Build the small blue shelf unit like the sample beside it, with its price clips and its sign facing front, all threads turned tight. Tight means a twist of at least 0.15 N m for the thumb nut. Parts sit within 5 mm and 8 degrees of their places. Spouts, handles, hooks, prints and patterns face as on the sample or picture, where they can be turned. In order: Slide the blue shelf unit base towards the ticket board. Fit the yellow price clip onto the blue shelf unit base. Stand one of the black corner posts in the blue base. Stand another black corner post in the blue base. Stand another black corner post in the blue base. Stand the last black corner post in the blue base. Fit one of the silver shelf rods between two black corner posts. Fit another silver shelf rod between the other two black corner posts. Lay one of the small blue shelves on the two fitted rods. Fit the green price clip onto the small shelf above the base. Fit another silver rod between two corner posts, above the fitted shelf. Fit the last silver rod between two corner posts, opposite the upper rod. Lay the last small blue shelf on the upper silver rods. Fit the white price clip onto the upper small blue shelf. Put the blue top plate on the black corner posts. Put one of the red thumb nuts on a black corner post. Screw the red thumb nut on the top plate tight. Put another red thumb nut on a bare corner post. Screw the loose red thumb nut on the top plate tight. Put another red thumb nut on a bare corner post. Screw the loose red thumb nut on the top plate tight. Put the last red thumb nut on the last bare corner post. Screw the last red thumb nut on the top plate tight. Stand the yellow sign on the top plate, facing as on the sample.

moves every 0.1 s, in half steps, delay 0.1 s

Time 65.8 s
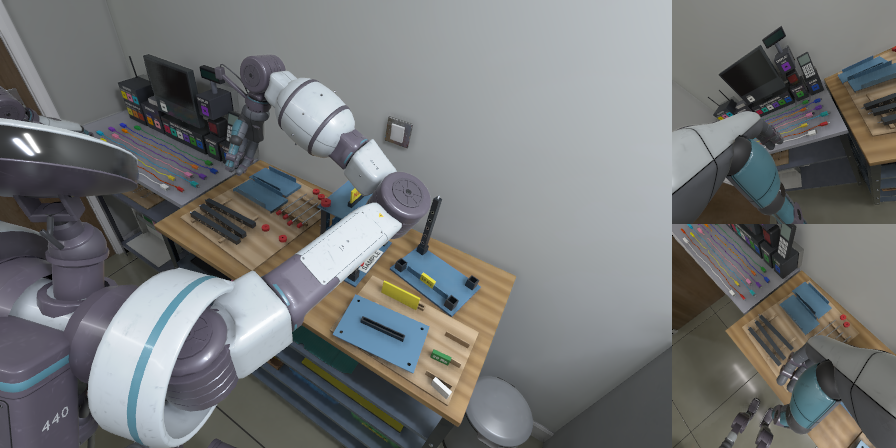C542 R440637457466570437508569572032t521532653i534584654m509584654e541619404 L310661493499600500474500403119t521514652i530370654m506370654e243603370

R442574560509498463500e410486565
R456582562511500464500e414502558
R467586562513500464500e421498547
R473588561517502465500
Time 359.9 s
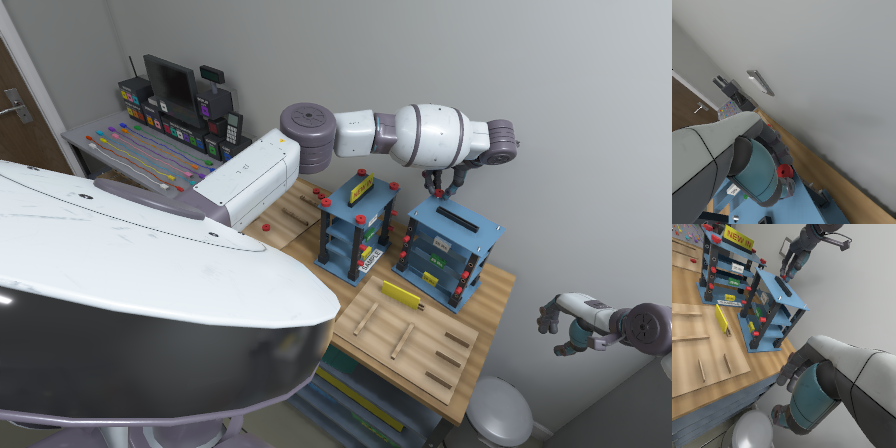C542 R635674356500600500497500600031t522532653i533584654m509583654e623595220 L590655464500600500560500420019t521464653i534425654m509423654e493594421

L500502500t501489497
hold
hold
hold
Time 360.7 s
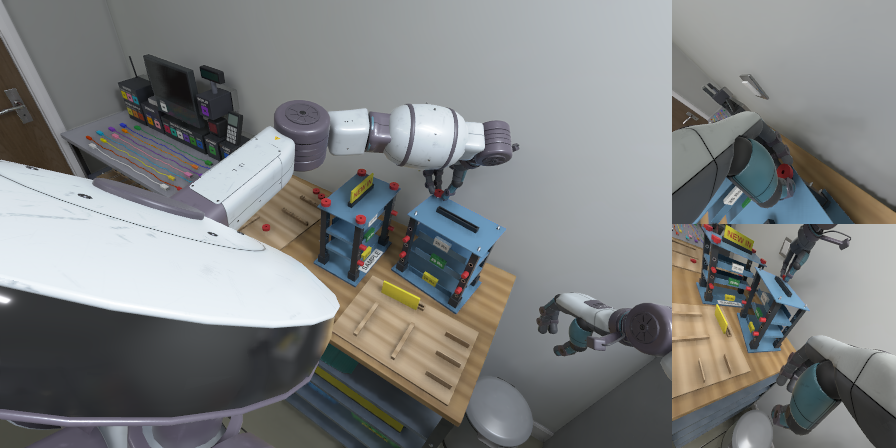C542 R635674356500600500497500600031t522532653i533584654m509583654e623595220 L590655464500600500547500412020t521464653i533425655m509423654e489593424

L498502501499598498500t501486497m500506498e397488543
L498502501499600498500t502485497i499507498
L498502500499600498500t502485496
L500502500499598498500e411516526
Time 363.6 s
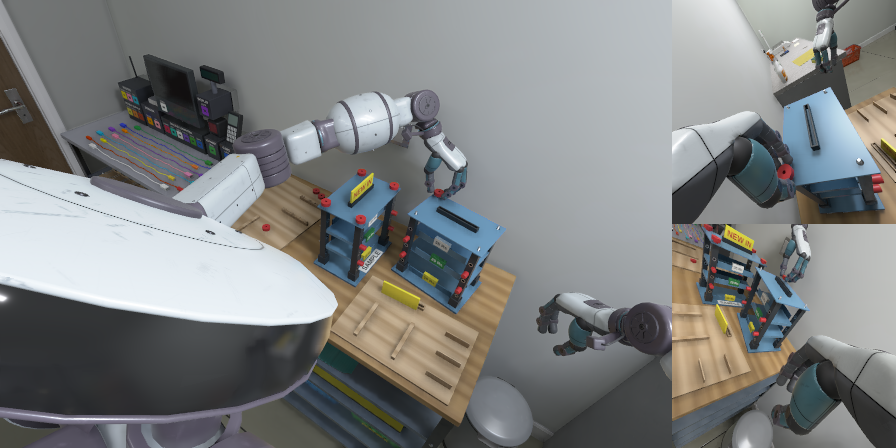C542 R635674356500600500497500600031t522532653i533584654m509583654e623595220 L589654465501600499409501542024t521466654i534423655m509422655e467615433

L500498500500462500500t500506499i500492499m500494500
L498500500500444500500t500503500
L499500498500432500500t500499500i500498500
L499500498500428500500
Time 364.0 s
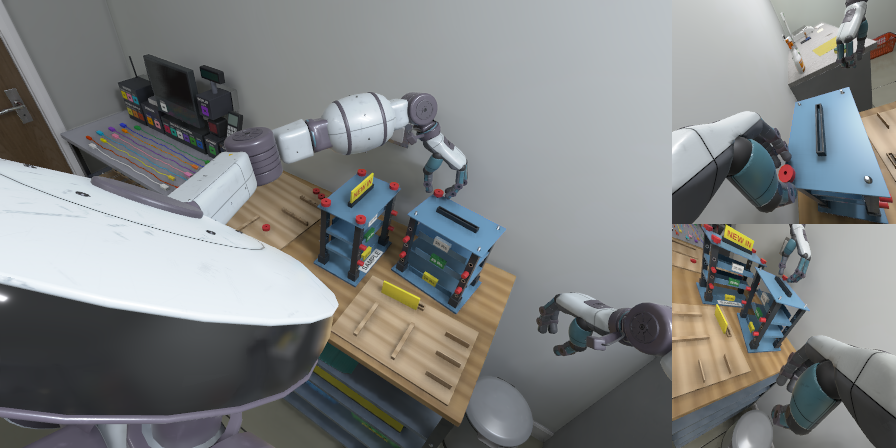C542 R635674356500600500497500600031t522532653i533584654m509583654e623595220 L589654465500600499402501518036t521472653i534415654m509416655e460614435

L500500498502426500500
L500502498502426499500
L502500499502424499500
L502502499500422500500
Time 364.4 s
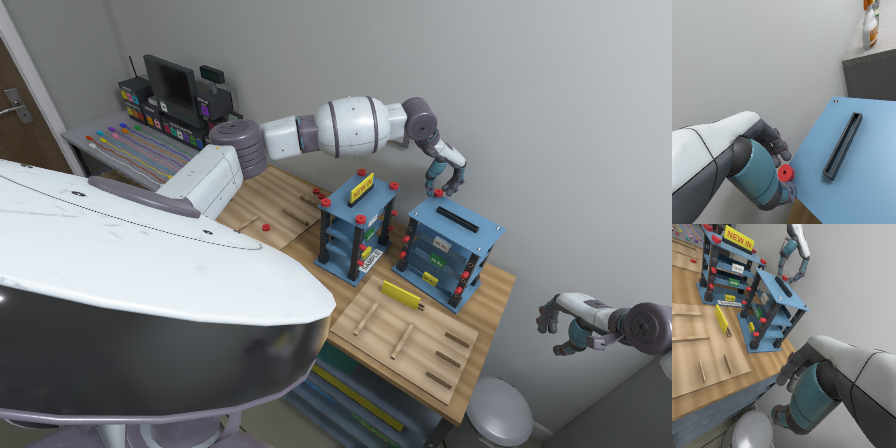C542 R635674356500600500497500600031t522532653i533584654m509583654e623595220 L589654465500600499407500464035t521470654i534415655m509415655e453611436

L502500499502418500500
L502500500502410500500
L502500499501402502500e572486484
L502500499501398502500
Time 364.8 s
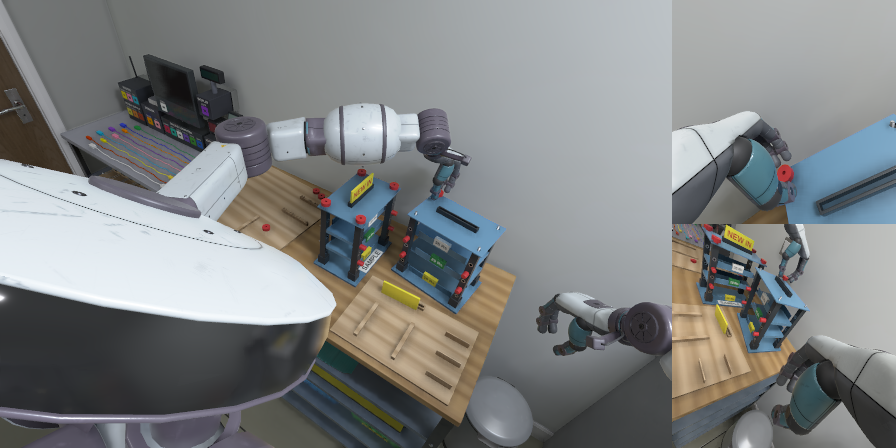C542 R635674356500600500497500600031t522532653i533584654m509583654e623595220 L589654465502600499444500417035t521470654i534415655m509415655e458609435

L502500499503398505500e603490467
L502498500503398505500
L502498500501398504500e615496449
L500504498501398504500e616482444
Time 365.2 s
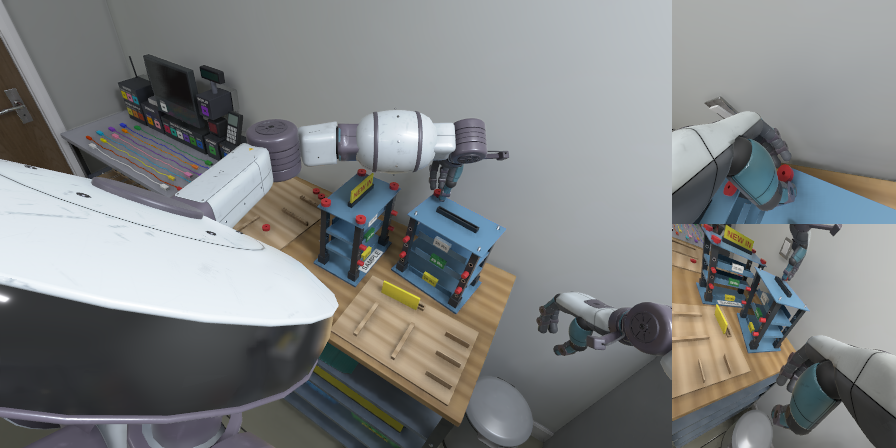C542 R635674356500600500497500600031t522532653i533584654m509583654e623595220 L590654465502600499516499401035t521470654i534415655m509415655e477608429

L500500498501408504500e606460443
L500496498501444504500
hold
L496502499500496502500
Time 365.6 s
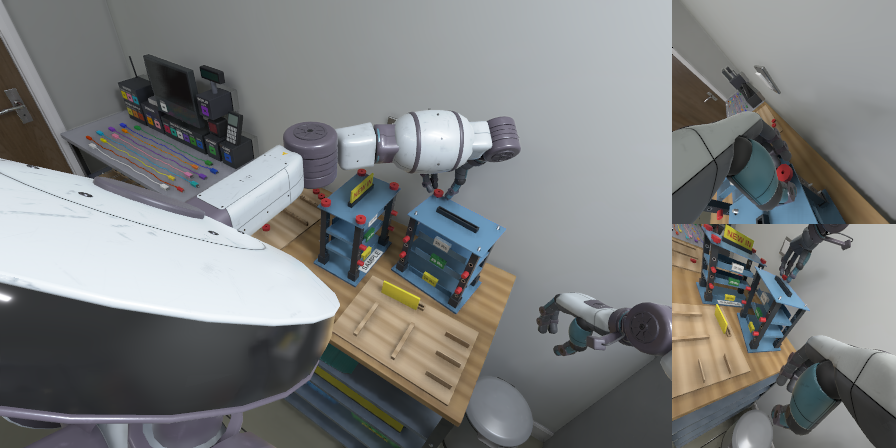C542 R635674356500600500497500600031t522532653i533584654m509583654e623595220 L590654465502600500570499428035t521470654i534415655m509415655e496603420

hold
L500500500
Le500492500
hold
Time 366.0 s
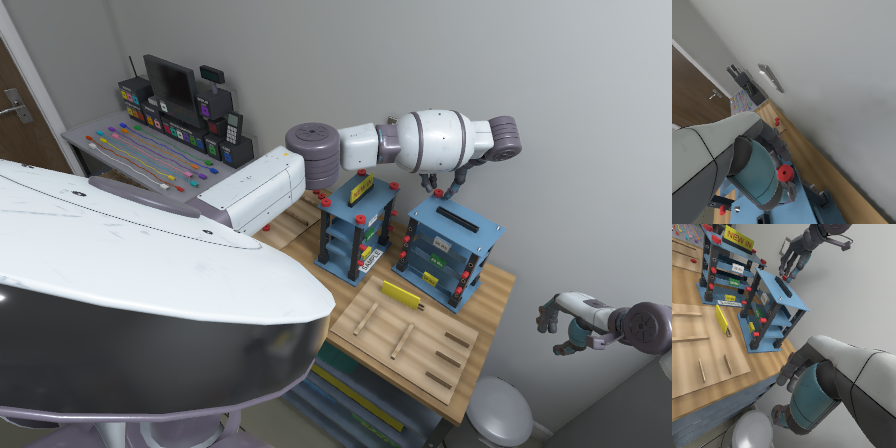C542 R635674356500600500497500600031t522532653i533584654m509583654e623595220 L589654465501600500571499430035t521470654i534415655m509415655e497603419

hold
hold
hold
L498502501t500496500i500503500m500502500
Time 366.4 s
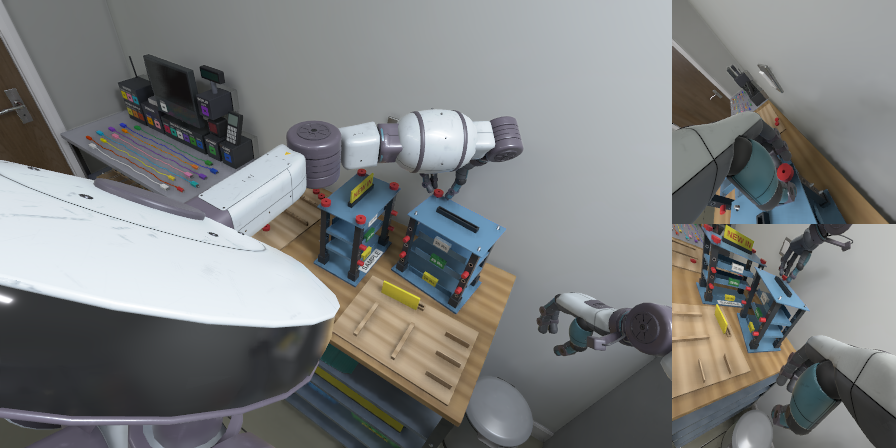C542 R635674356500600500497500600031t522532653i533584654m509583654e623595220 L590654464501600500571499430035t521470654i534415655m509415655e498602419

L500504502t500493500i500506500m500505500e498490500
L500504502i500506500e498484500
Lt500494500i500506500m500505500e498486500
L498504500t500495500i500506500m500505500
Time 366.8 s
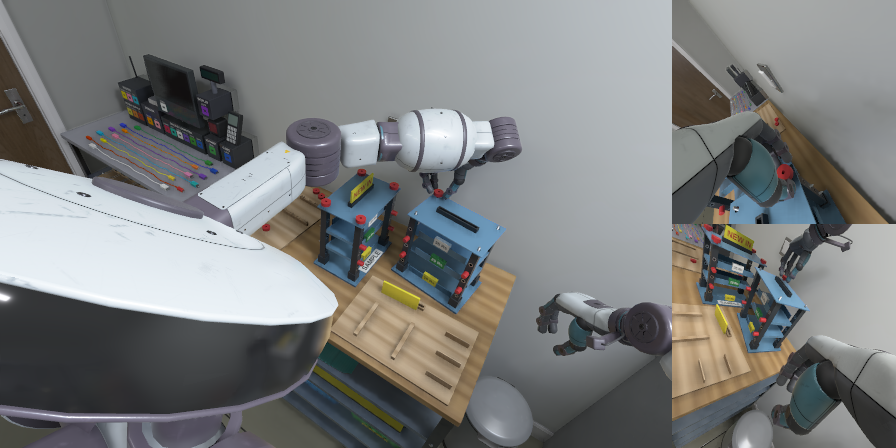C542 R635674356500600500497500600031t522532653i533584654m509583654e623595220 L589655465501600500571499430025t521465654i534419655m509419655e497600419

Lt500500499i500506500m500505500
Lt500498499i500502499m500501499
L500502500500504500500t501492498i499503499m500502499
L500500500500522500500t501485497i499504498m500503498
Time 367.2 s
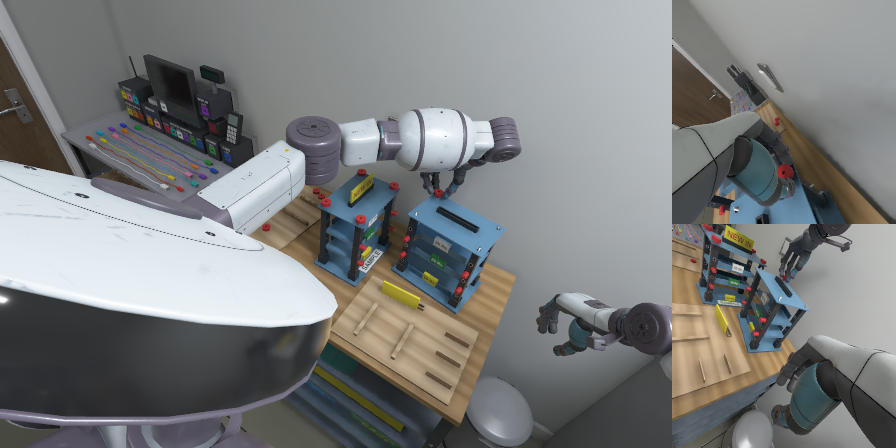C542 R635674356500600500497500600031t522532653i533584654m509583654e623595220 L589655465501600500571499430021t521464654i534425655m509422655e497600419

L500500500500544500500t501483496i499506498m500506498
L498500500500570500500e424484542
L498500501500590500500i499507498m500507497
L496500501498600500500
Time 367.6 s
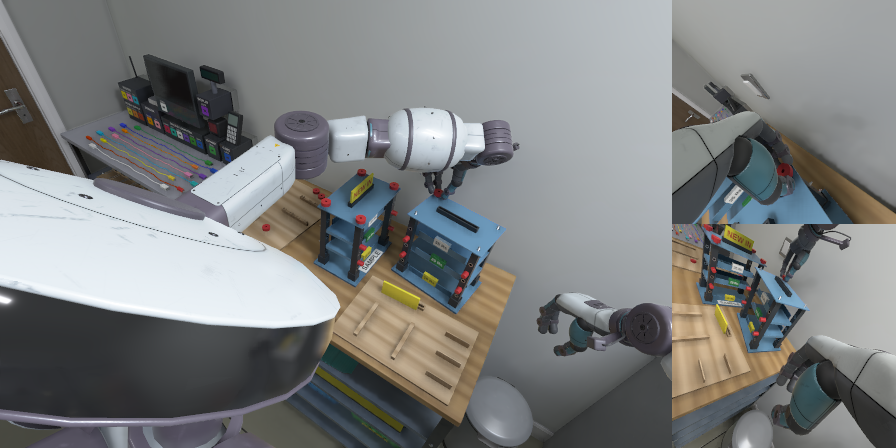C542 R635674356500600500497500600031t522532653i533584654m509583654e623595220 L590655464500600500546500411018t522461653i534424655m509422655e488598424

L496502499499604498500
L498502500499604498500
L498500500499602498500
L500500500497596497500e419516522
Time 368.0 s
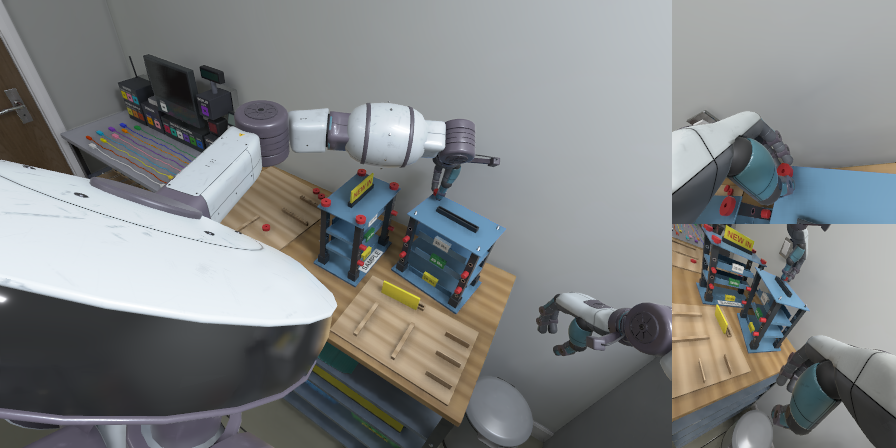C542 R635674356500600500497500600031t522532653i533584654m509583654e623595220 L589655464500600500473500404018t522461653i534424655m509422654e466599433

L500500502497590497500
L500500502499584498500
L500500502499578498500e470518505
L500500502497574497500
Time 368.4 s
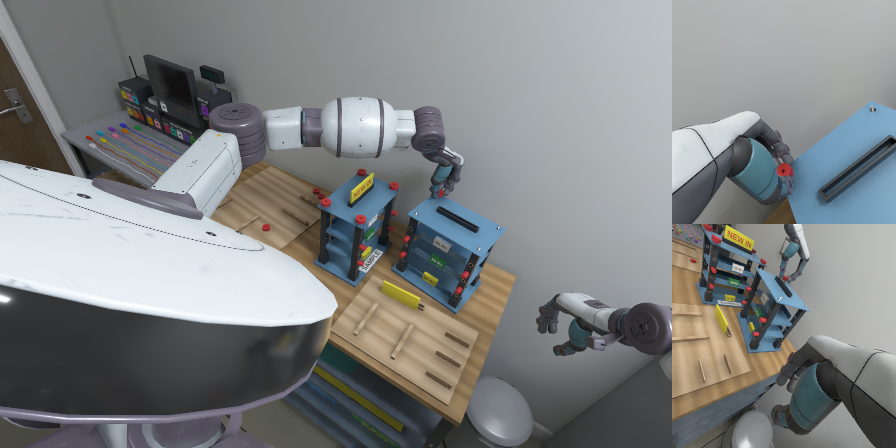C542 R635674356500600500497500600031t522532653i533584654m509583654e623595220 L589655464500600500419500441018t522461653i534424655m509422654e453603437

L500500502497572497500
L501500502499572498500
L501500502498572500500
L502500500498576500500
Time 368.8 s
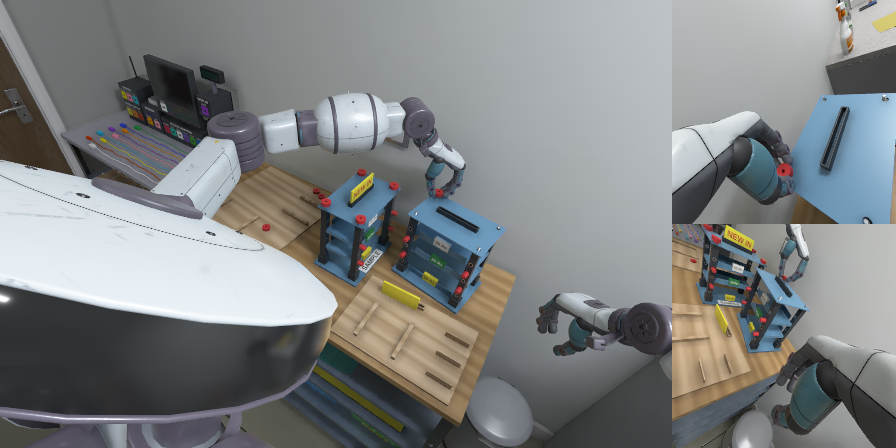C542 R635674356500600500497500600031t522532653i533584654m509583654e623595220 L589654465501600500400501491018t522461653i534424655m509422654e453608437

L504498499498578500500e577548477
L504500499498556500500
L502500499498524501500
L498498500500506502500e514506495
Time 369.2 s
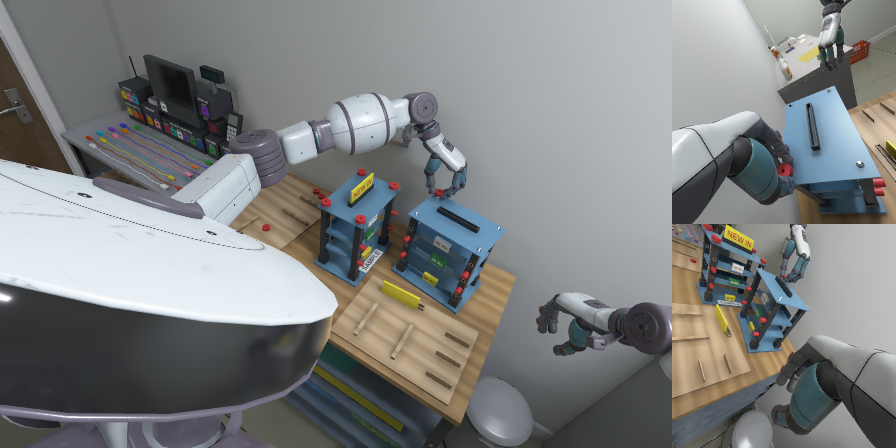C542 R635674356500600500497500600031t522532653i533584654m509583654e623595220 L589655465501600500408502540018t522461653i534424655m509422654e465616433

hold
hold
hold
L502500499
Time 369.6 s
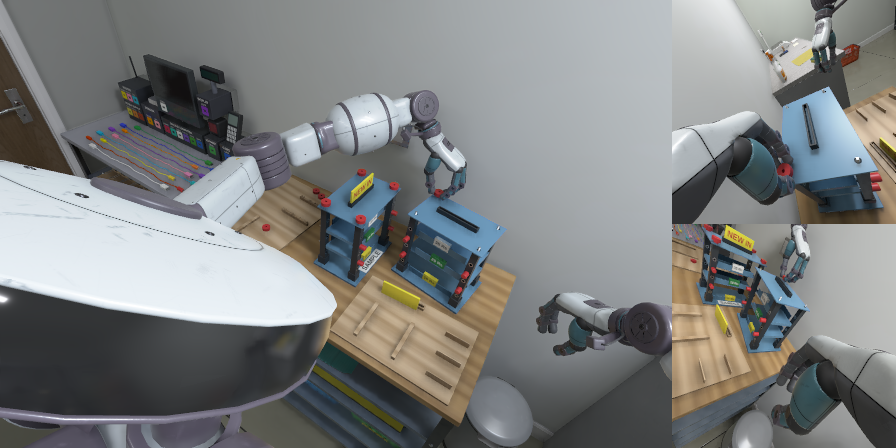C542 R635674356500600500497500600031t522532653i533584654m509583654e623595220 L588655465501600499409501542018t522461653i534424655m509422654e467617433

hold
hold
hold
L500498500t500491498i499505499m500504499
Lt500498500i500501500m500501500
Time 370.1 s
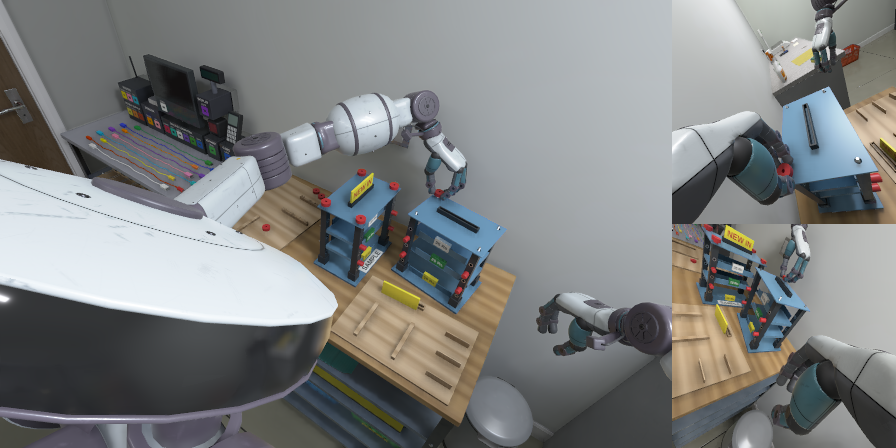C542 R635674356500600500497500600031t522532653i533584654m509583654e623595220 L589655465501600499409501542018t522461653i534424655m509422654e467616433

L500496500t500501500i500499500m500499500
L500494498
Lt500500499i500499500m500499500
L500496500500496500500t500500499i500499500m500499500
L500498500500480500500t500503500i500496500m500496500
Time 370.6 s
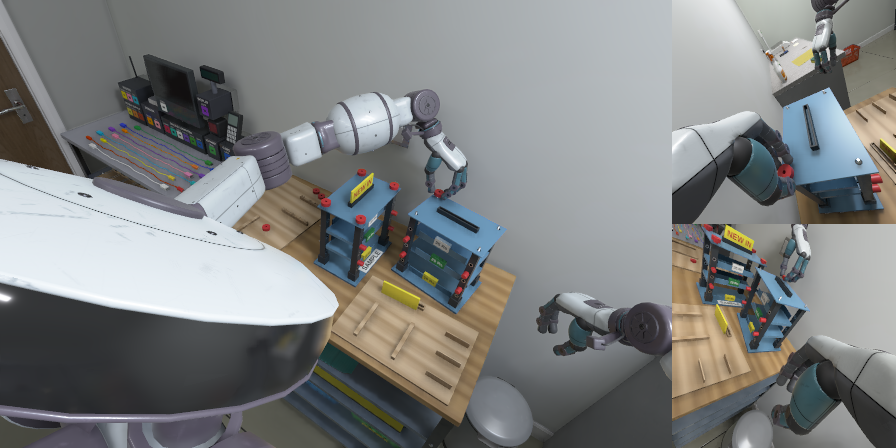C542 R635674356500600500497500600031t522532653i533584654m509583654e623595220 L589654465501600499409501542022t522464654i534423655m509420655e467616433

L500498500500458500500t500507500i500492500m500493500
L498500500500440500500t500507500m500494500
L498500500500430500500t500504500m500498500e441484515
L499500498500426498500t500501500i499499500
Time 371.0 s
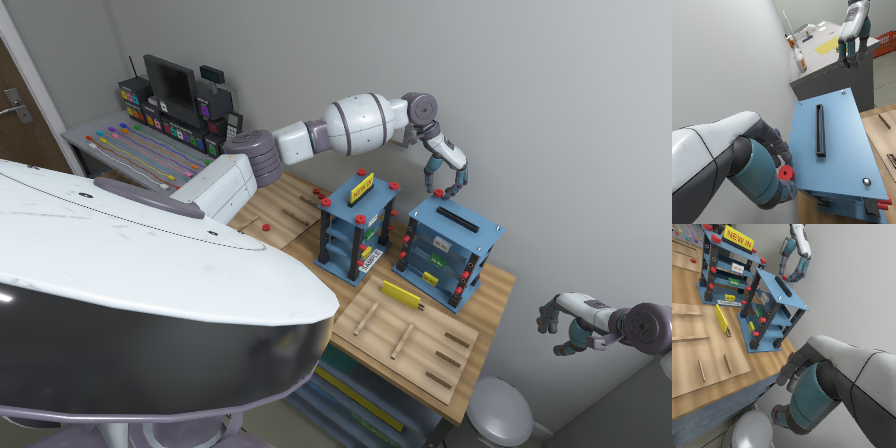C542 R635674356500600500497500600031t522532653i533584654m509583654e623595220 L589653465500600499401500516034t522469653i534416655m509414655e460616435

L500498498502424499500t500499500e465488508
L500502498502424500500
L502502499500422500500
L502498500502420499500
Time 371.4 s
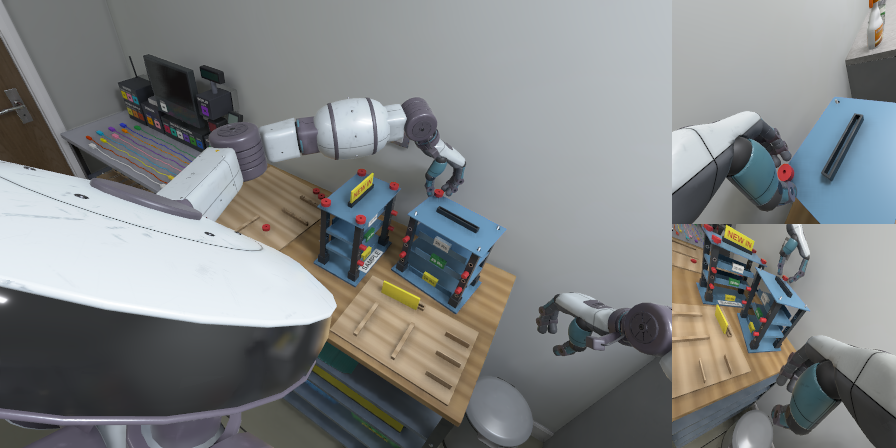C542 R635674356500600500497500600031t522532653i533584654m509583654e623595220 L589654464500600499408500462035t522470653i533415655m509415655e453613436

L502500500502416500500
L502500499502408500500e556486489
L502500500501402502500
L502500500503400503500
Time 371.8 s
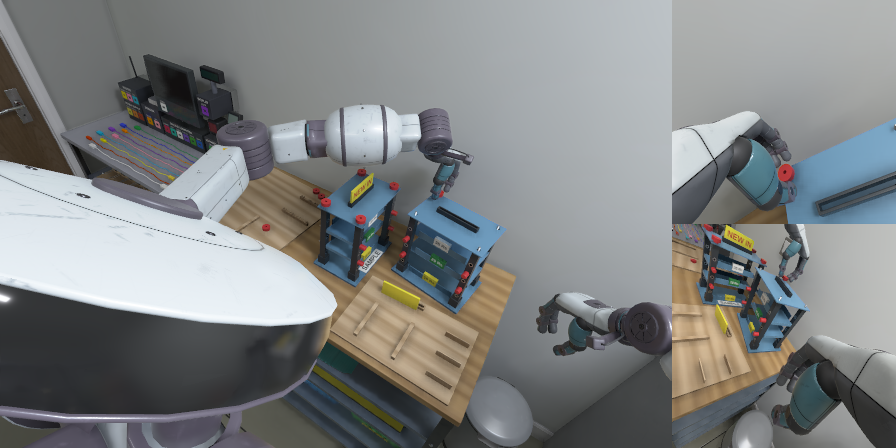C542 R635674356500600500497500600031t522532653i533584654m509583654e623595220 L589654464502600498448499415034t522469653i533415655m509415655e459611435

L502500500503398503500e603490465
L502500500501398504500
L502498500501398504500
L501506496501398504500e616478444
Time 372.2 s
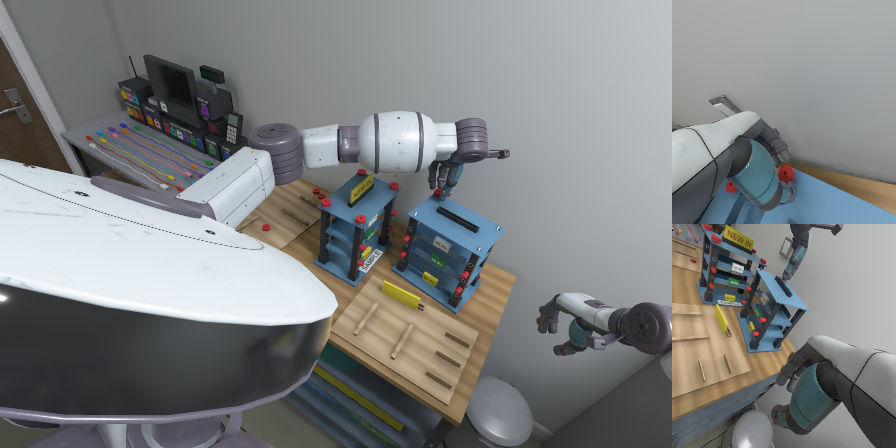C542 R635674356500600500497500600031t522532653i533584654m509583654e623594220 L589653465503600499519498402034t522469653i533415655m509415655e478609429

L501502496501414504500e597454449
L500492500501452504500
L498498500501484502500
hold
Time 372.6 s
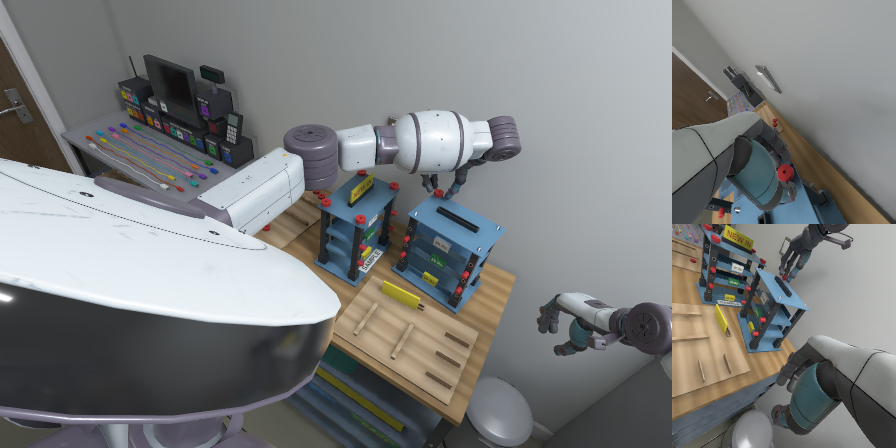C542 R635674356500600500497500600031t522532653i533584654m509583654e623595220 L590654464501600499570499429034t522469653i533415655m509415655e497604420

hold
hold
L500500500
hold
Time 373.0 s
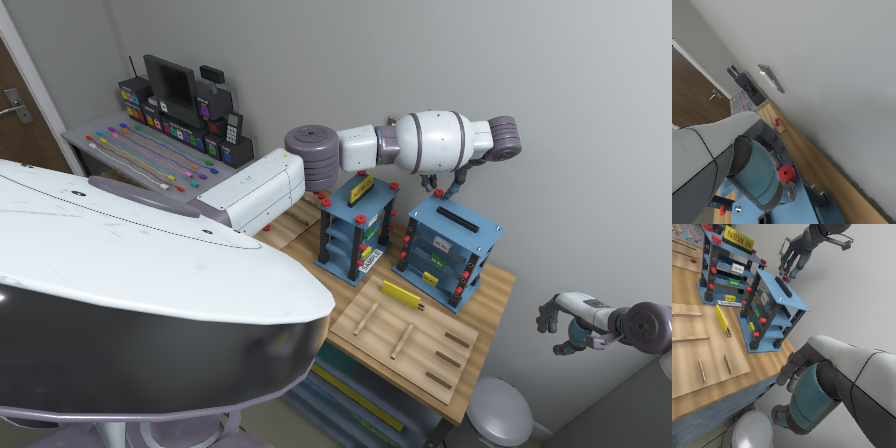C542 R635674356500600500497500600031t522532653i533584654m509583654e623595220 L589654465501600500571499429034t522469653i533415655m509415655e497604419

hold
hold
L500502500t500499500i500502500m500501500e502490500
L502506500t500495500i500506500m500505500e502486499
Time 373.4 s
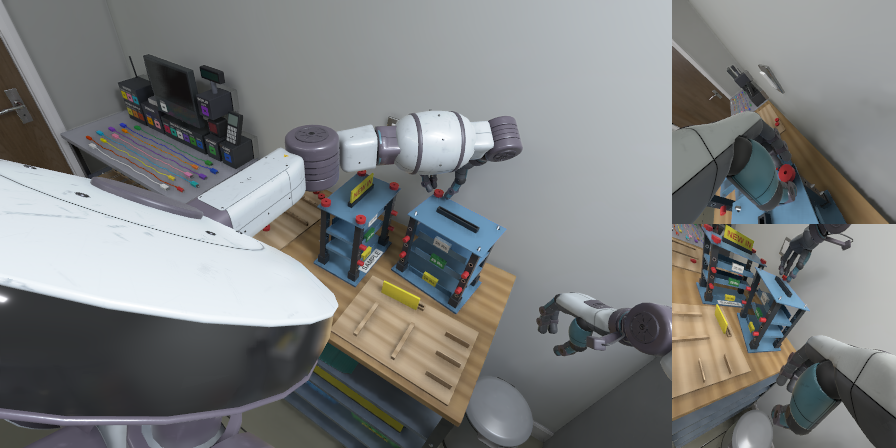C542 R635674356500600500497500600031t522532653i533584654m509583654e623595220 L589654464501600500571499429034t522469653i533415655m509415655e497604419

L502506500i500506500e502488499
L502504500t500495500i500506500m500505500e502490499
Lt500496500i500506500m500505500e502494500
Lt499496500i500506500m500505500
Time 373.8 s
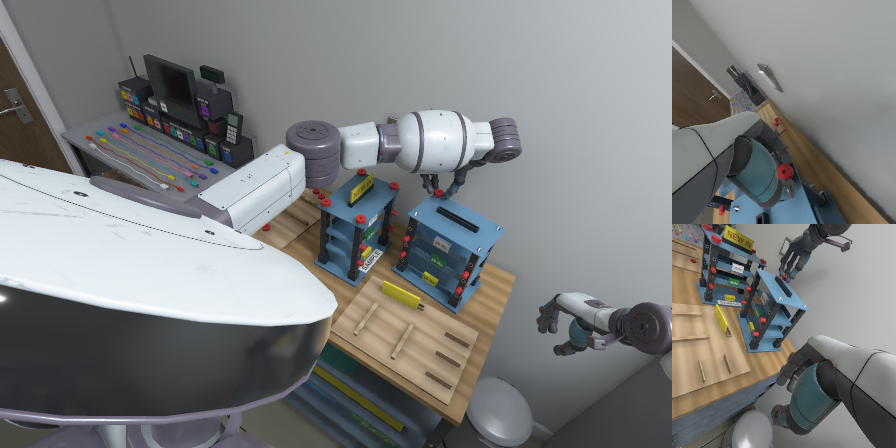C542 R635674356500600500497500600031t522532653i533584654m509583654e623595220 L589655464501600500571499429024t522465653i533421655m509419655e497602419

Lt499500500i500502500m500501500
L500500500500504500500t500494498i500503498m500502498
L500500500500520500500t501488497i499505498m500504498e478480513
L498500500500542500500t501485495i499507497m500506497e455468526
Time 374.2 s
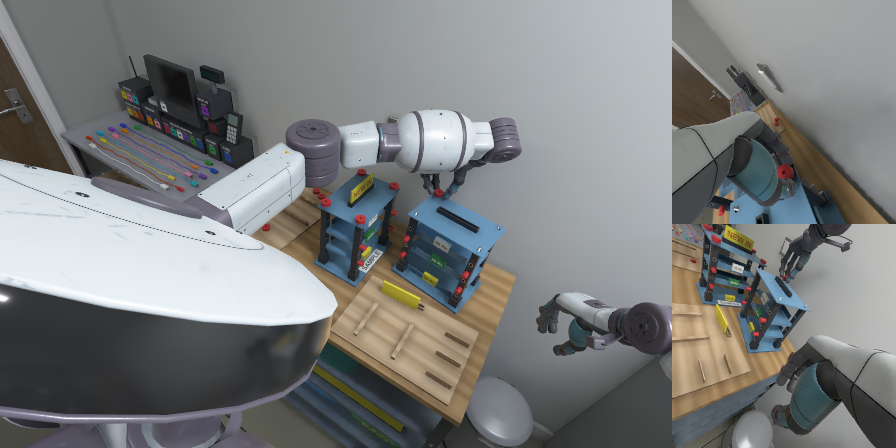C542 R635674356500600500497500600031t522532653i533584654m509583654e623595220 L589655465501600500570499429022t522464654i534424655m509422655e497601419

L498500500500570500500t501486496
L498500501498592500500i499508498m500507498e402484550
L496500499498602500500
L496500499499602498500
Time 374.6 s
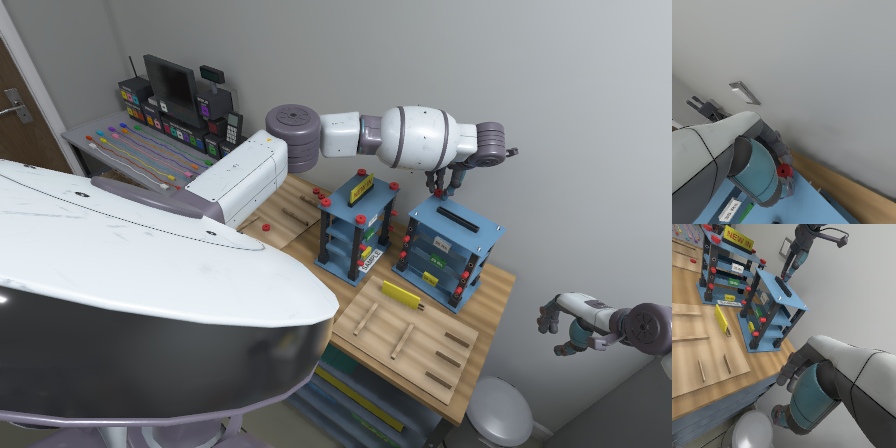C542 R635674356500600500497500600031t522532653i533584654m509583654e623595220 L590655464500600500530500405019t522462653i534424654m509422654e483596427

L498500500499602498500
L500500500497602497500
L500500500497596497500
L498500500499590498500e435518515
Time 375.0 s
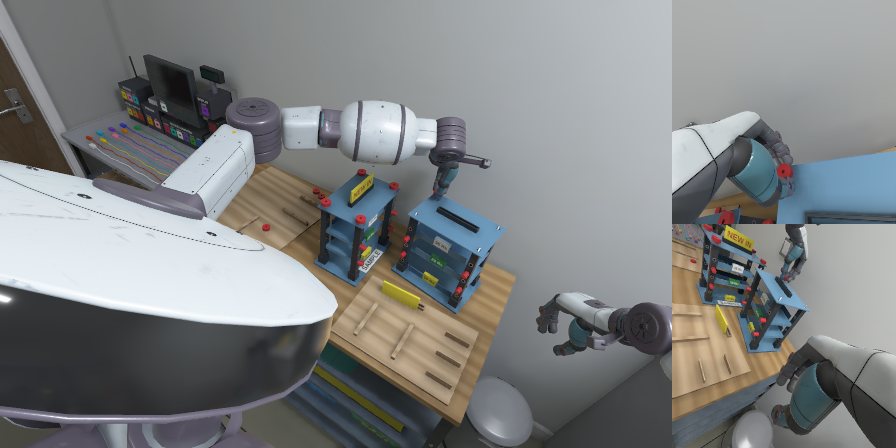C542 R635674356500600501497500600031t522532653i533584654m509583654e623595220 L589655464500600500456500410019t522462653i534424655m509422655e462598435

L498500501499584498500
L500500502497576497500
L501500502497572497500
L500500502499570498500e502522500
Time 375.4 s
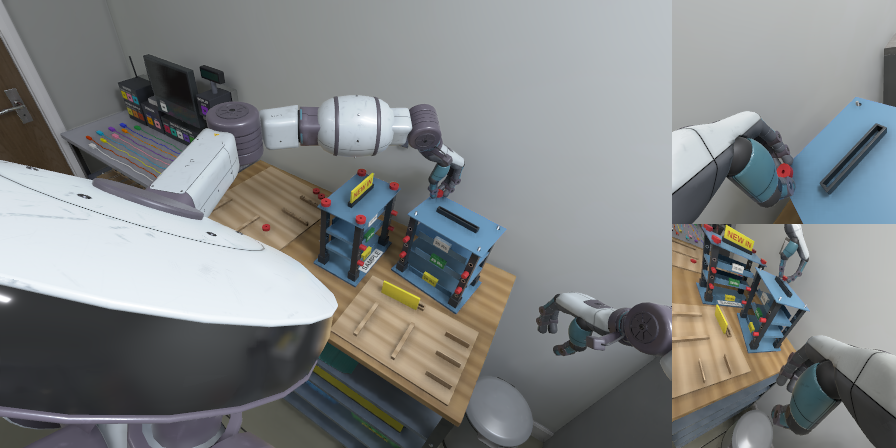C542 R635674356500600500497500600031t522532653i533584654m509583654e623595220 L589655464500600500412500452019t522462653i534424655m509422655e452602437

L500500502498570500500
L500500500498570500500
L502500500498572500500e550546487
L504498501498576500500e571552480
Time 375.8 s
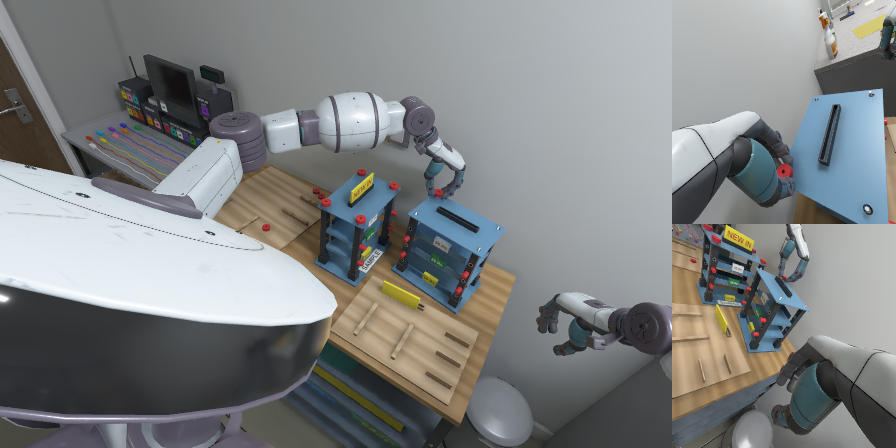C542 R635674356500600500497500600031t522532653i533584654m509583654e623595220 L589655464501600500400501502019t522463653i534425655m509422655e455608436

L502500500498562500500e571542480
L502500499498532501500
L500498498500510502500
hold
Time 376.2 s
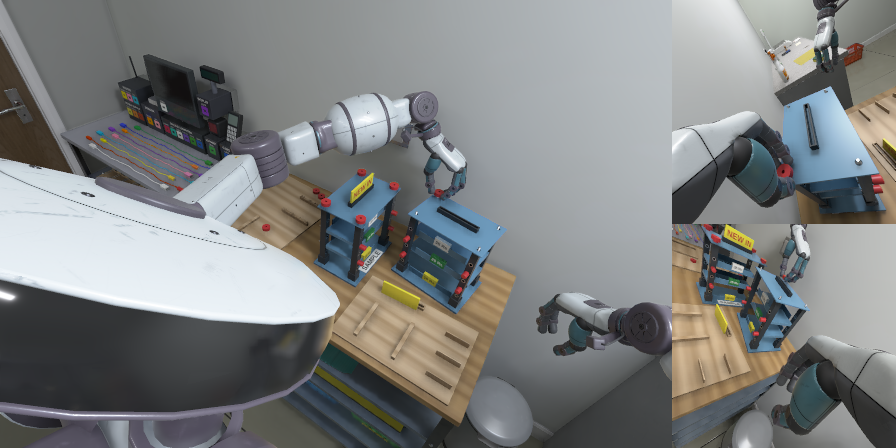C542 R635674357500600500497500600031t522532653i533584654m509583654e623595220 L589655465501600499409502542019t522463653i534425655m509422655e466616433

hold
hold
Lt501492499i499504499m500504499
Lt500499500i500501500m500501500
L500496500t500501500i500499500m500499500
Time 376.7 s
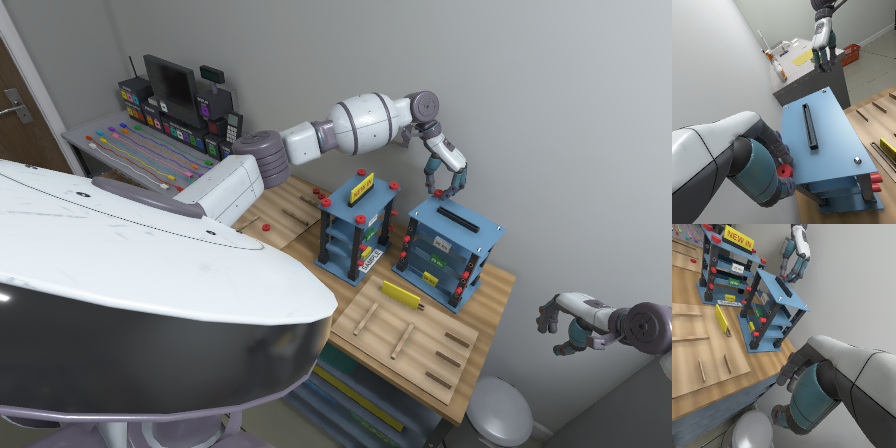C542 R635674356500600500497500600031t522532653i533584654m509583654e623595220 L589655465501600500409501542019t522463653i534425655m509422655e467616433

L500494500
L500494500i500499500m500499500
L500496500500496500500t500500499i500498500m500498500
L500500500500478500500t500504500i500495500m500495500
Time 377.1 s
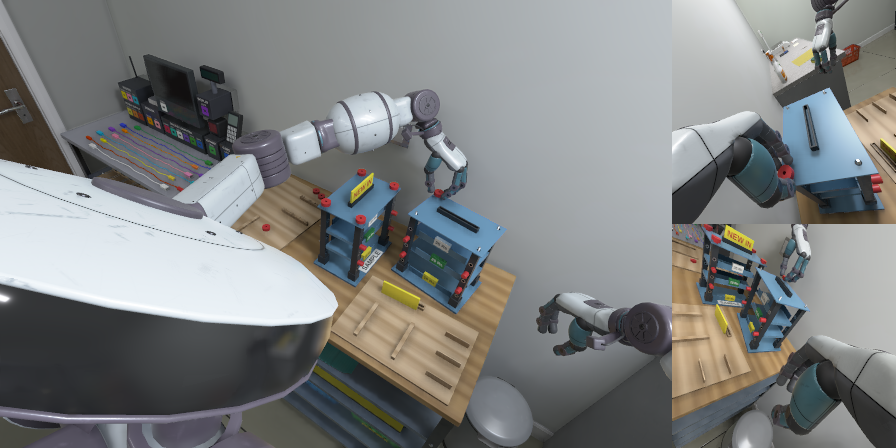C542 R635674356500600500497500600031t522532653i533584654m509583654e623595220 L589654464501600500409501542023t522465653i534423655m509421655e467615433

L500500500500458500500t500507500i500492500m500494500
L498500500500442500500t500507500
L499498498500430500500t500503500
L499500498500426500500t500499500e452478511
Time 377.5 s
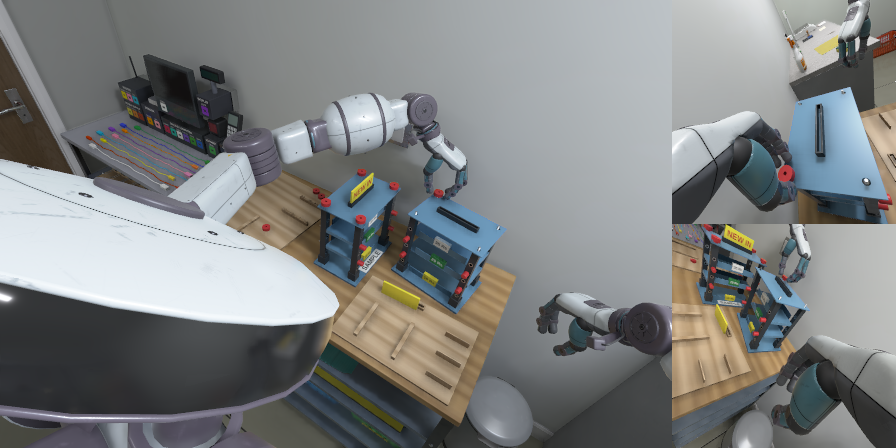C542 R635674356500600500497500600031t522532653i533584654m509583654e623595220 L589654465500600499401500516035t522471653i534416655m509415655e459615435

L500500498500426498500e467484509
L500500498500426498500
L502502499502422500500
L502498500502420500500
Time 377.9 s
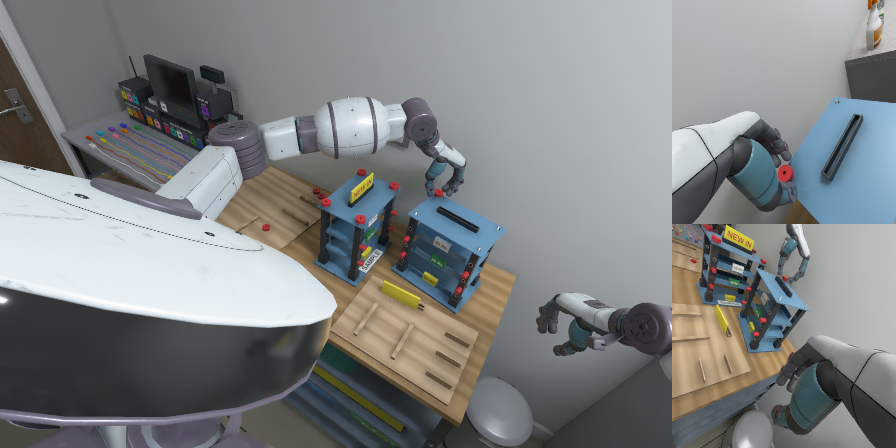C542 R635674356500600500497500600031t522532653i533584654m509583654e623595220 L589654464501600499407500462035t522470653i534415655m509415655e452612437

L502500500502416500500
L502500500502408500500
L502500499501402502500e576484481
L502500499501398502500
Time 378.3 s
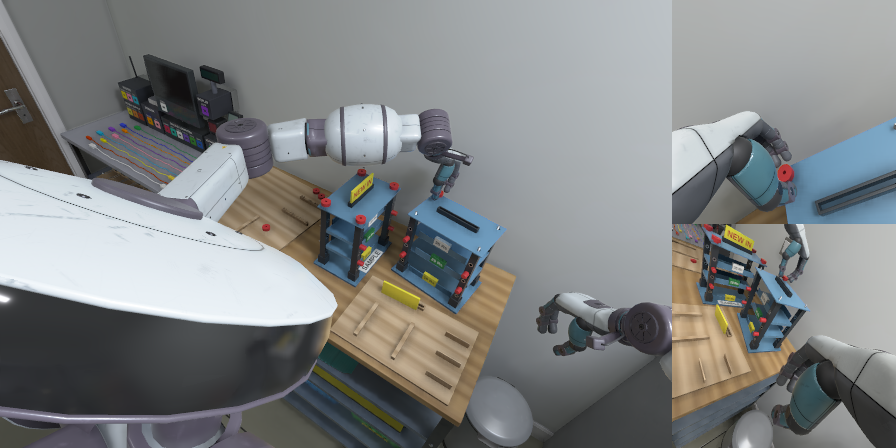C542 R635674356500600500497500600031t522532653i533584654m509583654e623595220 L589654464502600498447500415035t522470653i534415655m509415655e459610435

L502498500503398503500
L502502500501398504500e609496458
L502502499501398504500
L500500498501398504500e616474444
